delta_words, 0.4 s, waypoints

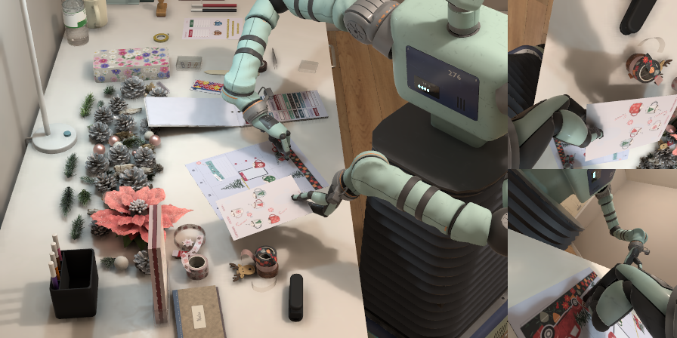R 82 1291 1594, 28 94 -22, 57 -34 -75, 0, tips 18 37 68, 14 40 105, 5 37 63. L 96 1207 1344, -90 19 40, -24 -97 -8, 0, tips 13 -35 104, 18 -40 105, 3 -42 104. Camera 1300, 0 64 77, 100 0 0

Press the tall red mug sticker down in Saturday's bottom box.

R down 1 tipaway 0t500500500i499500500m500500500 L left 1t506464476i496527483m501511493
